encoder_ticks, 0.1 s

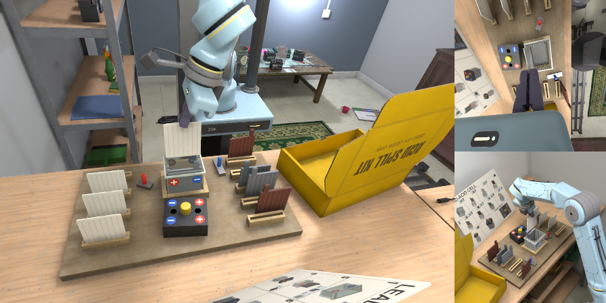R joints 23 26 12 86 -49 78 -114, 568 -196 233, 0 -34 -94, -100 0 0, 2. Torso joints 484. Camera 1003 -245 513, -74 24 -63, 25 97 8
2304,2339,2183,3030,1487,2941,755,2,484

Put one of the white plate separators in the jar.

2302,2342,2184,3037,1488,2930,767,0,484
